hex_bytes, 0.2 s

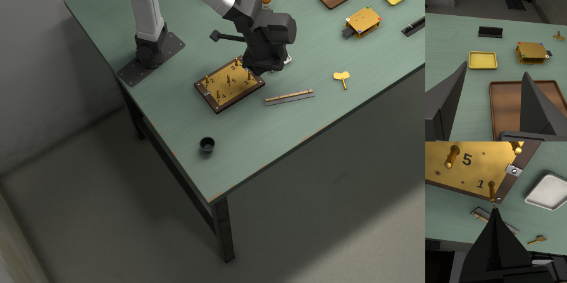R 22 1296 842, 25 96 -10, 36 0 93, 1. L 356 1237 1209, 38 34 -86, -92 3 -39, 75. Camera 1352, -6 89 45, 100 7 0

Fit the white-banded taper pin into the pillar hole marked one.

8108007FC801808805FFF800800800800800800000
